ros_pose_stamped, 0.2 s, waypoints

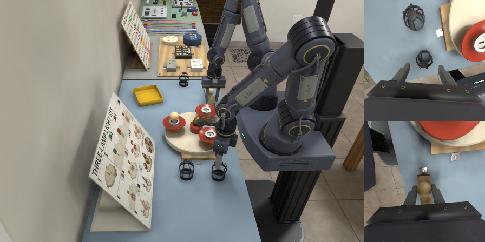R 269 -245 54, 0 0 -100, 100 -2 0, 37. L 303 221 104, 0 0 -100, -38 -92 0, 74. Base. Camera 504 967 854, -6 -79 -61, -100 5 2
right_pose: {position: {x: 0.2687, y: -0.2455, z: 0.0544}, orientation: {x: -0.714, y: -0.700, z: 0.000, w: 0.003}}
right_gripper: {position: 0.0370}
left_pose: {position: {x: 0.3031, y: 0.2215, z: 0.1037}, orientation: {x: 0.981, y: -0.195, z: 0.000, w: 0.000}}
left_gripper: {position: 0.0740}
base: {forward: 0.0000, left: 0.0000, turn_left: 0.000}

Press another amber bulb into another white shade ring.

right_pose: {position: {x: 0.2693, y: -0.2453, z: 0.0539}, orientation: {x: -0.714, y: -0.700, z: 0.000, w: 0.002}}
right_gripper: {position: 0.0254}
left_pose: {position: {x: 0.3033, y: 0.2223, z: 0.1034}, orientation: {x: 0.980, y: -0.199, z: -0.002, w: -0.002}}
base: {forward: 0.0001, left: 0.0000, turn_left: 0.000}
